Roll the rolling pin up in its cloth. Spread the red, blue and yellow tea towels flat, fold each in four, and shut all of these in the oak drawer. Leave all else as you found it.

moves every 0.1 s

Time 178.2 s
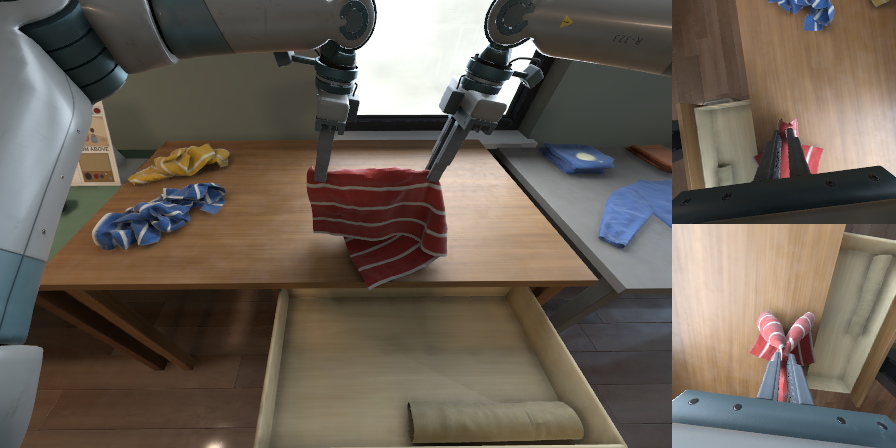C545 R549576362482598500499500400012e626516307 L490576362483598500500500600012e422512333 E500545

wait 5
R499499498
hold
hold
hold
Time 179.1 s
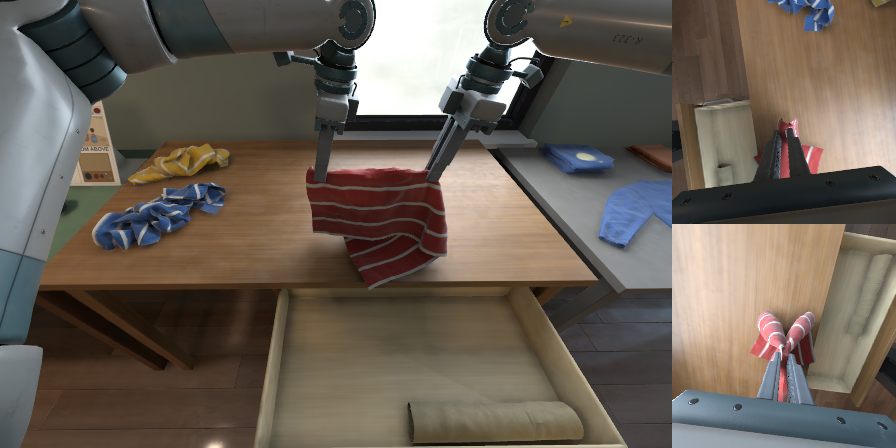C545 R549576362482598500499500400012e626516307 L490576362483598500500500600012e422512333 E500545

hold
R499499499500500500538
hold
hold
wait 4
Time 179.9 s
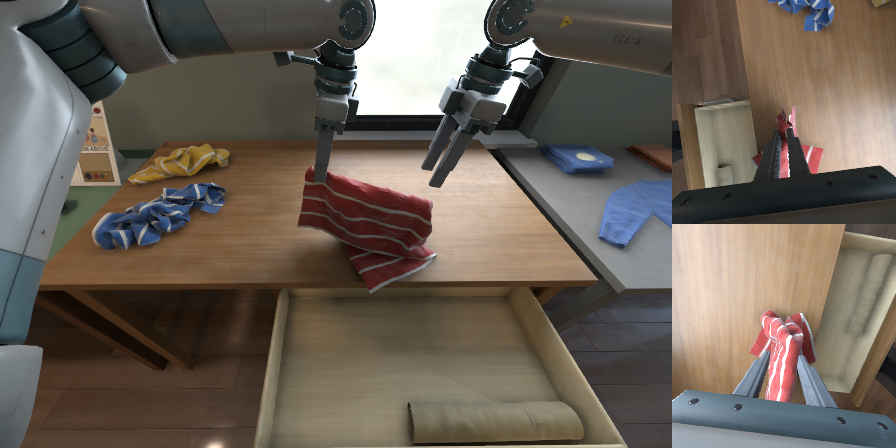C545 R549576362482598500499500400050e626516307 L490576362482598500500500600012e422512333 E500545

hold
hold
hold
R501492498 L500499499
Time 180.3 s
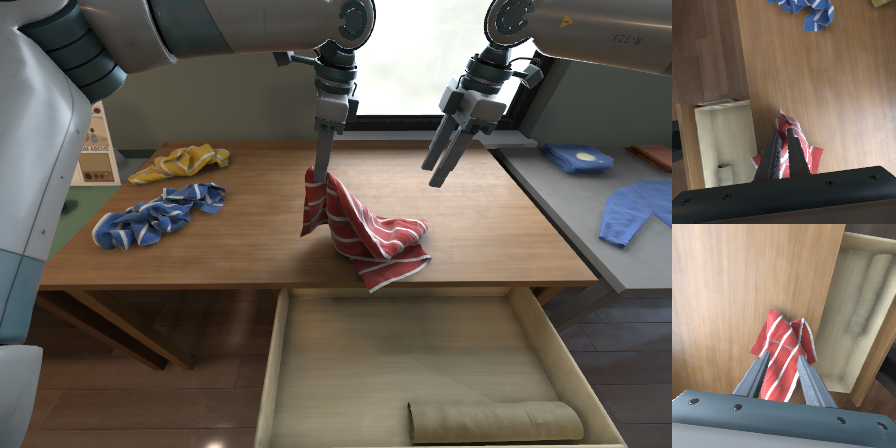C545 R549576362482598500499500400050e626516307 L490576362482598500500500600012e422512333 E500545

R504487496 L502498499
R514487490500500499500e508495490 L507497499500500498500
R524492485e516498484 L512496499500500496500
R532497481500500499500 L516495500500500495500
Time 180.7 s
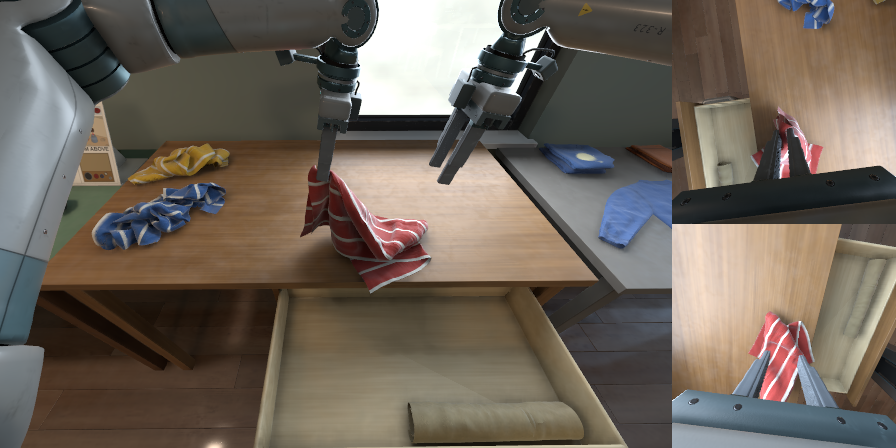C545 R553573359483599500499500400050e629514304 L492576362484599500500500600012e423512333 E500545

R536499480500500499500 L519494501500500494500
R538501479 L521495502500500494500
R538502479500500498500 L522495503501500494500
R538502479 L523495503501500495500
